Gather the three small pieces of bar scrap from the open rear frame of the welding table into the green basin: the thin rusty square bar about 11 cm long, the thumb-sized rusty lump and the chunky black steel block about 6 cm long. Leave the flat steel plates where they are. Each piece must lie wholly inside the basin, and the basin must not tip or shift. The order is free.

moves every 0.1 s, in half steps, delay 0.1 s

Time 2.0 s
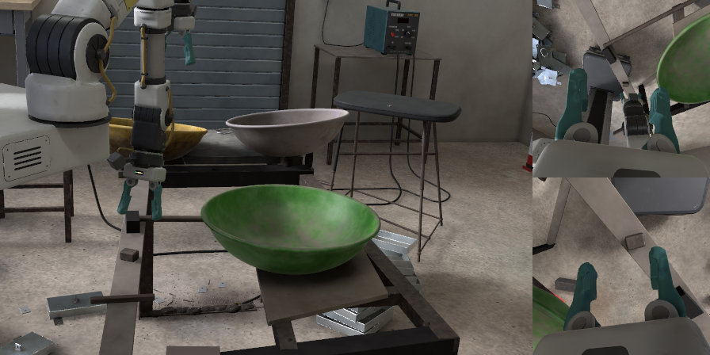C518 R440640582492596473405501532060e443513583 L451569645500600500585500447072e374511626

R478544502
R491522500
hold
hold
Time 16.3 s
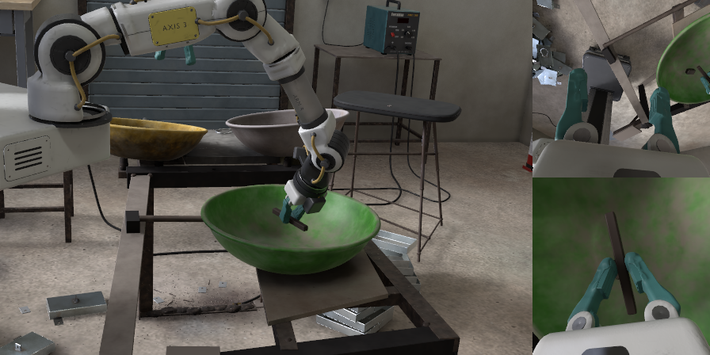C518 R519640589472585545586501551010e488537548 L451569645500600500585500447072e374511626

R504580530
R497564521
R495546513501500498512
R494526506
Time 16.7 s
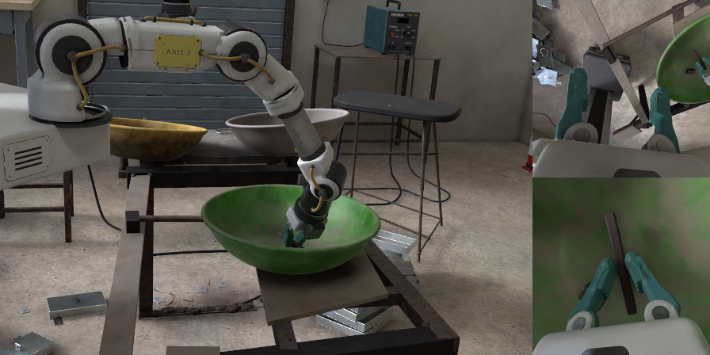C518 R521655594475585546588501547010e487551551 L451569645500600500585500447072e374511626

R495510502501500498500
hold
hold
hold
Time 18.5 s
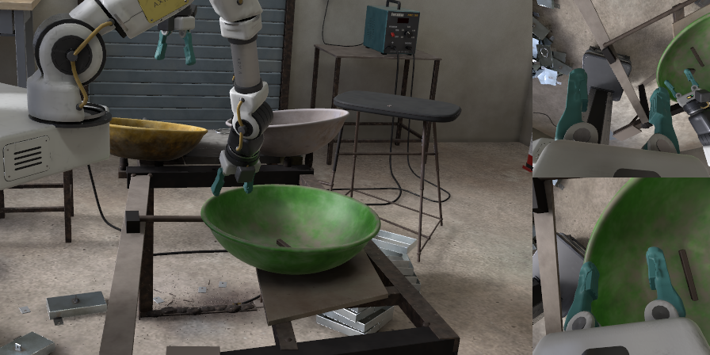C518 R482626602483588545593499536055e476510548 L451569645500600500585500447072e375511626

R378498536494510499500
R378506536496508500500
R381512538496508500500e556584473
R387516541496510498500
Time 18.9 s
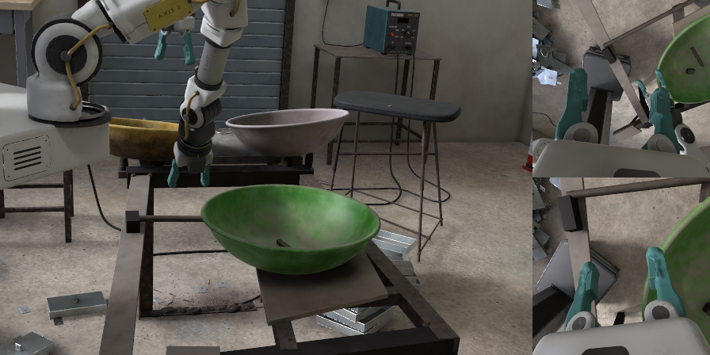C518 R459627609486590542595500530055e483518543 L451569645500600500585500447072e374511626

R388528544496510498500
R393538542496510498500
R406552540496508498500
R424562536498506499500
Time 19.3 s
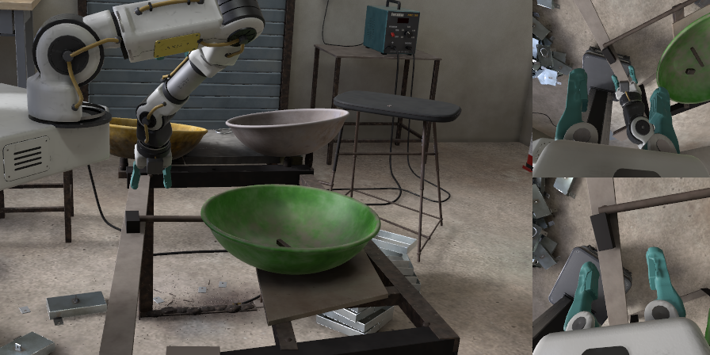C518 R439634617490591540597500524055e485537553 L451569645500600500585500447072e375511626

R449564527
R470558518
R489536508500500500500
R497516501
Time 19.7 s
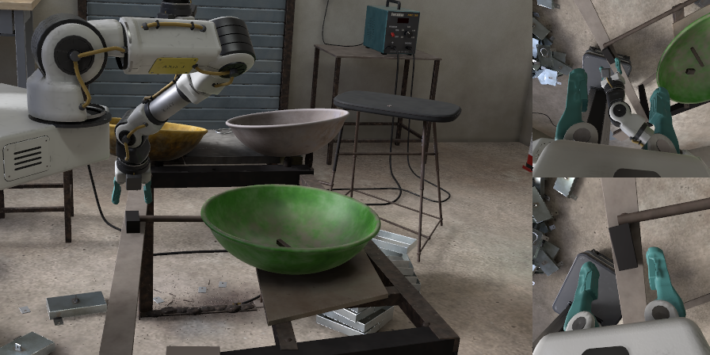C518 R431645621491591539597500523055e483549561 L451569645500600500585500447072e374511626

hold
hold
hold
R500518504
R500536509
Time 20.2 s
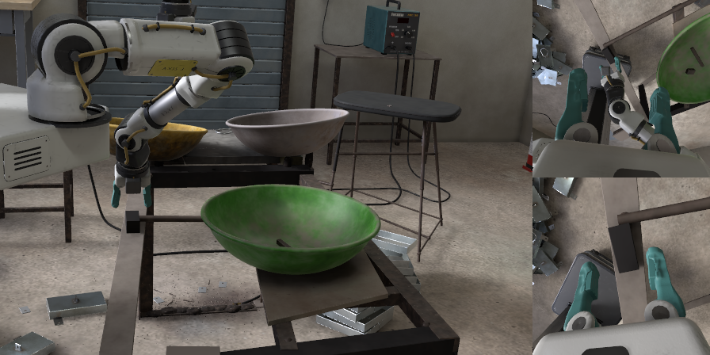C518 R432647621491591540597500523055e482550561 L451569645500600500585500447072e374511626

R499550511
R499548511
R498542508
R497532505
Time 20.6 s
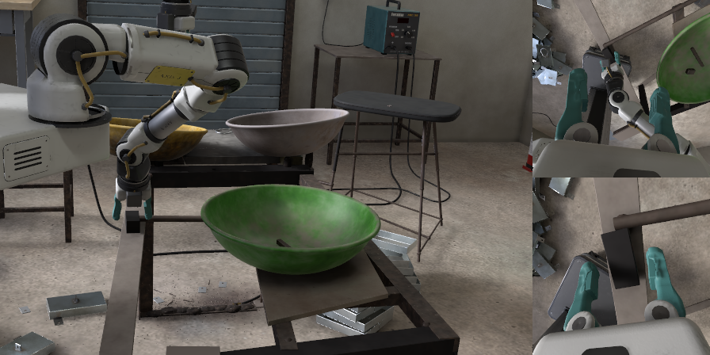C518 R431656624491591539597500523055e480557564 L451569645500600500585500447072e374511626

R497520501
hold
hold
R500498500500500500460
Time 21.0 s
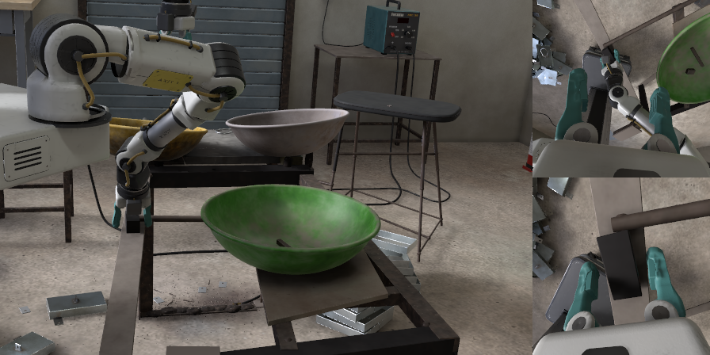C518 R431659624490591539597500523055e480559564 L451569645500600500585500447072e374511626

R500498500500500500460
R500498500500500500460
hold
R498498499500500500460
R498498499500500500471
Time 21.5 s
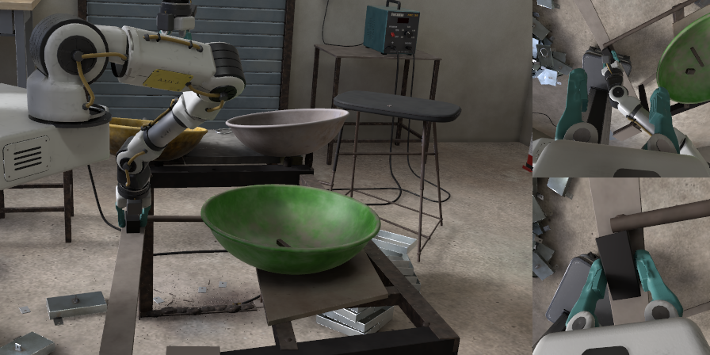C518 R431659624490591539597500523029e480559564 L451569645500600500585500447072e374511626

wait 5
R498470499
R501438498
R506402497501498498500
R516386491500494500500
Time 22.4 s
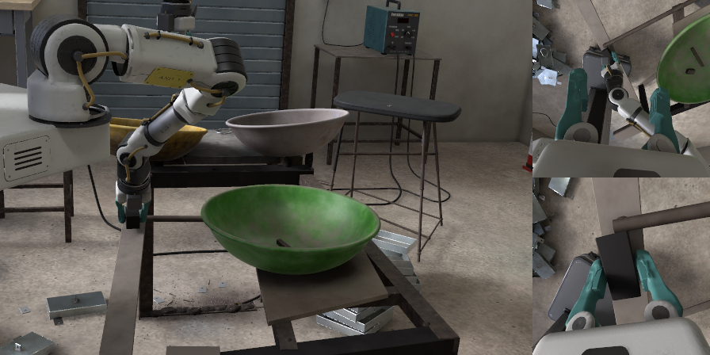C518 R432652624490591539597500523029e481552563 L451569645500600500585500447072e374511626

R539386483500484500500e513382464
R564402471500478500500e506374451
R585422462500472500500e490372451
R594438458500472500500e473376462
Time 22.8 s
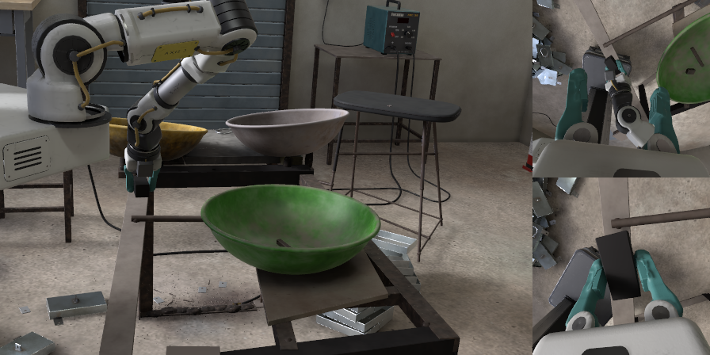C518 R440632620487591538594500533029e483528555 L451569645500600500585500447072e374511626

R596454461500474500500e491426445
R594464465501476498500e525492411
R596474461500474500500e549546381
R604480456502470501500
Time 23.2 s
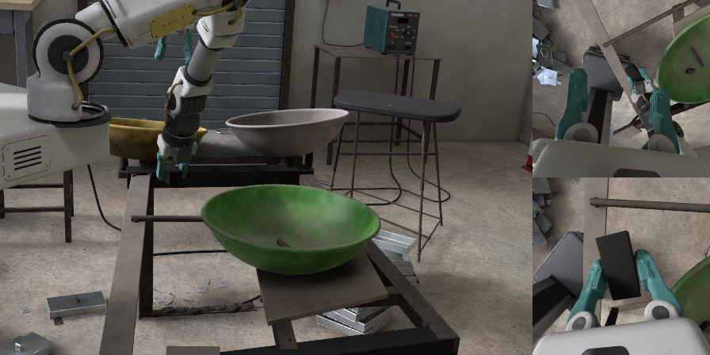C518 R458625613481592535587500549029e485522539 L451569645500600500585500447072e374511626

R611486451502470501500
R614496450502470501500
R613508452500470500500
R612520454500468500500
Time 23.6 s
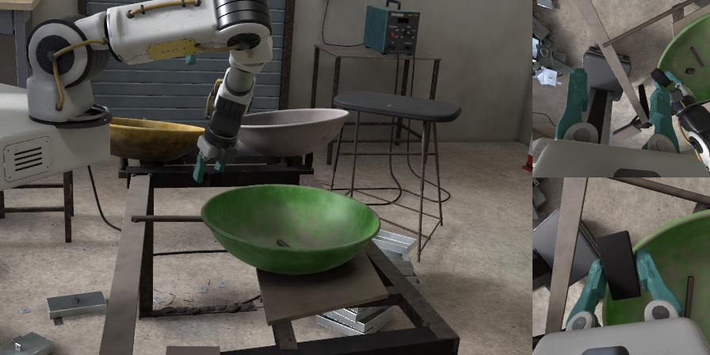C518 R479623604473591531576500565029e490535520 L451569645500600500585500447072e374511626

R609534455501468498500
R605550457501470498500
R593566462501474498500
R576584469499478497500
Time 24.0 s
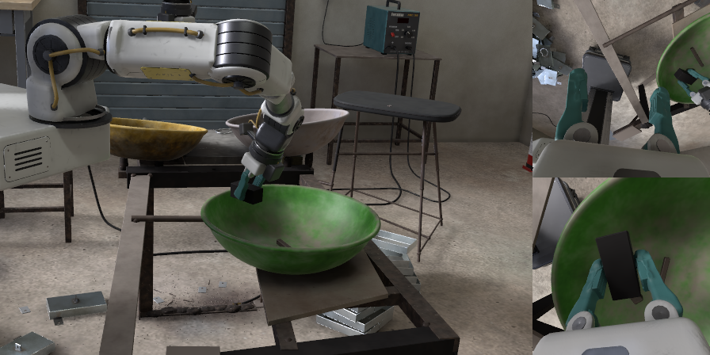C518 R500631596467591525561500579029e491549518 L451569645500600500585500447072e374511626

R554592480499484497500
R531592489499490497500
R511578497
R499562502
